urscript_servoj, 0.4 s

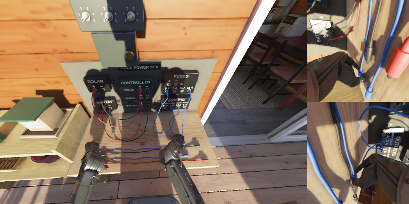R joints -12 -1 -23 108 -54 -71 7, 411 -186 11, 6 -69 -72, 100 8 0, 9, tips 12 24 104, 13 55 106, 5 37 62, -8 34 55, -18 33 50. L joints -19 14 -5 116 -33 -60 0, 394 337 11, 6 69 -72, -100 9 0, 12, tips 12 -22 105, 13 -57 105, 6 -37 62, -8 -34 56, -18 -33 50. Torso joints 687. Base. Camera 132 -4 655, 70 -4 -71, -6 -100 0
servoj([-0.2009, -0.0151, -0.4069, 1.8857, -0.9418, -1.2373, 0.1246]) # right
rq_move(226) # right
set_thumb([0.012, 0.024, 0.104]) # right
set_index([0.013, 0.055, 0.106]) # right
set_middle([0.005, 0.037, 0.062]) # right
set_ring([-0.008, 0.034, 0.055]) # right
set_little([-0.018, 0.033, 0.050]) # right
servoj([-0.3378, 0.2407, -0.0879, 2.0220, -0.5772, -1.0501, 0.0045]) # left
rq_move(216) # left
set_thumb([0.012, -0.022, 0.105]) # left
set_index([0.013, -0.057, 0.105]) # left
set_middle([0.006, -0.037, 0.062]) # left
set_ring([-0.008, -0.034, 0.056]) # left
set_little([-0.018, -0.033, 0.050]) # left
set_torso([0.687])
set_base([0.000, 0.000, 0.0000])

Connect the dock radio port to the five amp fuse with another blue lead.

servoj([-0.1996, -0.0141, -0.4053, 1.8812, -0.9405, -1.2349, 0.1267]) # right
rq_move(255) # right
set_thumb([0.012, 0.032, 0.105]) # right
set_index([0.014, 0.044, 0.105]) # right
set_middle([0.005, 0.036, 0.062]) # right
set_ring([-0.008, 0.034, 0.054]) # right
set_little([-0.017, 0.033, 0.049]) # right
servoj([-0.3398, 0.2435, -0.0852, 2.0210, -0.5745, -1.0469, 0.0056]) # left
rq_move(253) # left
set_thumb([0.012, -0.030, 0.105]) # left
set_index([0.014, -0.047, 0.106]) # left
set_ring([-0.008, -0.034, 0.055]) # left
set_little([-0.018, -0.033, 0.049]) # left
